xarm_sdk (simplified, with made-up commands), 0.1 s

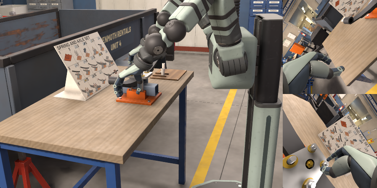R 476 -138 947, 3 -1 -100, 99 -15 3, 12, tips 15 22 104, 13 55 105, 6 38 53, -9 36 47. L 432 381 998, 0 -1 -100, -97 25 0, 40, tips 37 -22 103, 17 -75 105, 6 -75 107, -11 -74 102. Base. Camera 278 1467 1388, 10 -94 -34, -99 -10 -3
right.set_servo_cartesian([476.2, -137.8, 947.1, 178.3, 0.3, 81.3])
right.set_gripper_position(128)
right.move_thumb(14.7, 21.7, 104.3)
right.move_index(12.6, 54.9, 105.2)
right.move_middle(5.5, 38.0, 52.7)
right.move_ring(-9.1, 35.7, 47.2)
left.set_servo_cartesian([432.3, 381.0, 997.9, -179.8, -0.3, -104.6])
left.set_gripper_position(422)
left.move_thumb(36.6, -22.0, 103.0)
left.move_index(16.6, -74.8, 105.2)
left.move_middle(5.7, -74.5, 106.8)
left.move_ring(-11.3, -74.1, 102.5)
base.move(0.0, 0.0, 0.0)

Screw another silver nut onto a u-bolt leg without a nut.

right.set_servo_cartesian([476.1, -139.6, 946.6, 178.4, 0.2, 107.8])
right.set_gripper_position(175)
right.move_thumb(13.7, 19.8, 104.3)
right.move_index(12.6, 59.9, 105.2)
right.move_middle(5.5, 35.0, 57.7)
right.move_ring(-8.1, 33.7, 52.2)
left.set_servo_cartesian([432.7, 379.8, 998.3, -179.9, -0.2, -104.5])
left.set_gripper_position(421)
left.move_thumb(36.7, -21.9, 102.9)
left.move_index(16.2, -74.0, 105.1)
left.move_middle(6.0, -73.6, 106.6)
left.move_ring(-11.2, -74.7, 102.5)
base.move(-0.1, -0.2, 0.0)
